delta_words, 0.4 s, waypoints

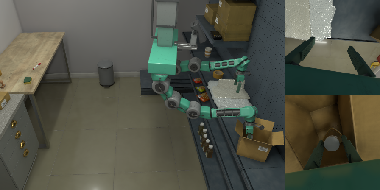R 784 1334 1258, 22 97 -9, -39 0 -92, 53. L 786 1186 1695, 0 100 0, -14 0 -99, 104. Base. Camera 2282, 0 60 80, 100 0 0

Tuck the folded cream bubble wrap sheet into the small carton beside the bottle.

R up 91 away 1 L right 15 down 19 away 79 ccw 2 close 24 B500500500
